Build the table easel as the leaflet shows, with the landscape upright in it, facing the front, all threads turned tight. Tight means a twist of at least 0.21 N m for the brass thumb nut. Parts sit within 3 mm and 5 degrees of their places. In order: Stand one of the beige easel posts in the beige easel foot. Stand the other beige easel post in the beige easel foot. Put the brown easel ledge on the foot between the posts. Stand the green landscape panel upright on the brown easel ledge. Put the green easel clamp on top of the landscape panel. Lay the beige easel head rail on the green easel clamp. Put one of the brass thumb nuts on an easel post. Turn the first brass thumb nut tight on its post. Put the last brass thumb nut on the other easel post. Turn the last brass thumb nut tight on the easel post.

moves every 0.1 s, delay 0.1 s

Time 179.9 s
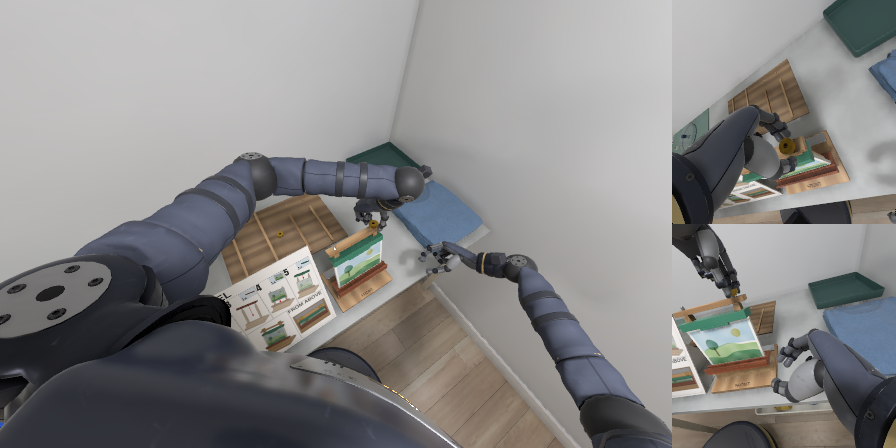C556 R568663325426565483478500598025t516527624i523568626m507567625r490540566l478539560e603614234 L525639347512598482564479426031t515476624i523430625m506430625r490460566l479461559e456582336 E522555

hold
L500499500501503500500t500495500i500505500m500505500
L500499500501506499500
L500500500501506499500i500506500m500505500
L500500500501508499500t500501500i500501500m501500500
L500500500503524496500t500495499i500502499m500502499e481492504
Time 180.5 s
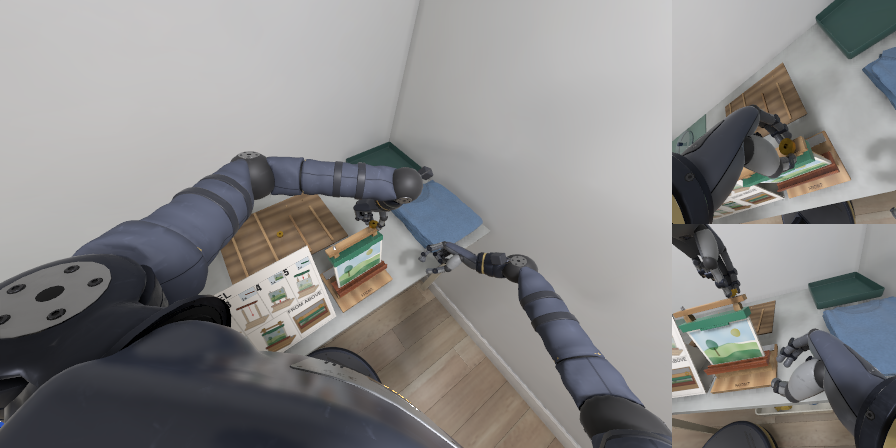C556 R568663325426565483478500598025t516527624i523568626m507567625r490540566l478539560e603614234 L525639348512598482560479423023t515473624i523434626m506434625r490460566l479461559e455581336 E522555

L500500500505541492500t501489497i500504498m500504498r500500497l501500498
L499499499506550490500t501487497i499506498m500506498
L498499499506552490500r500500497l501499497e453487501
L498499500506552490500t500488497i499508498m500506498r500500497
L499499500506551490500t499488497r500500497l500500498
